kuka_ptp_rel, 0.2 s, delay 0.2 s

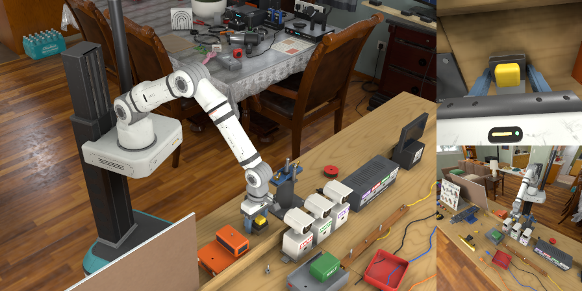R joints 14 51 87 0 43 7, 652 -153 13, -1 0 -100, -37 -93 0, 64. Torso joints 490. Base. Camera 1039 -1200 1127, -37 73 -57, 90 44 -1

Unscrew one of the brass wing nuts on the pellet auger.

PTP_REL {A1 -0.05, A2 -2.69, A3 -0.12, A4 -0.02, A5 2.89, A6 -1.69}
